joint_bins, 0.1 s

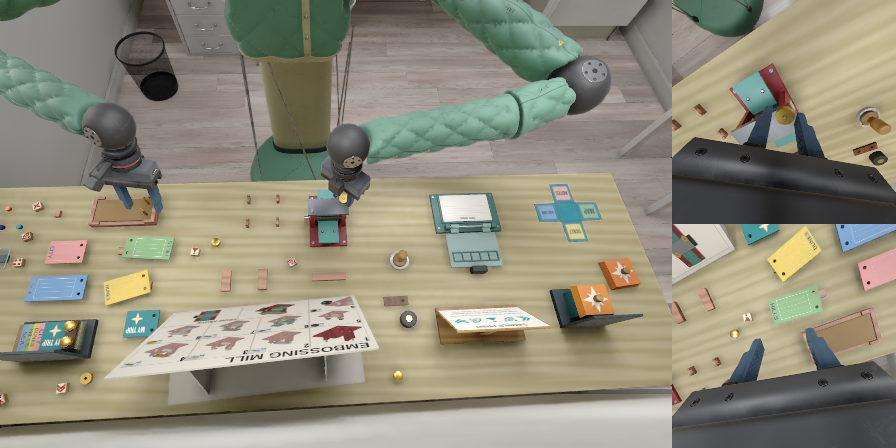R joints 69 72 -80 134 -119 82 71, 605 -342 953, 30 -6 -95, -14 -99 2, 59. L joints 78 47 -93 128 -105 86 -139, 574 128 906, 1 1 -100, 66 75 1, 32. Torso joints 698. Base. Camera 1026 57 1722, -42 5 -91, 5 100 4

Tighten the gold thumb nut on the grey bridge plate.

128 128 128 128 128 128 128 137 124 128 132 128 127 129 169 90 128 128 128 128
